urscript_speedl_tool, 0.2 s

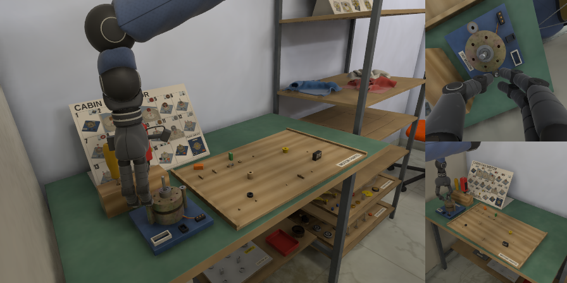R -188 342 510, 1 100 -5, 12 -5 -99, 9, tips 0 -17 177, 15 15 178, -15 15 178. Base. Camera 445, -3 39 92, 100 7 0

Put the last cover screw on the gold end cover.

speedl(in_tool([0.012, -0.002, -0.054, 0.00, 0.00, 0.00]), a=5)
rq_move(240)
set_thumb([0.000, 0.000, 0.000])
set_index([0.000, 0.000, 0.000])
set_middle([0.000, 0.000, 0.000])
set_base([0.000, 0.000, 0.00])
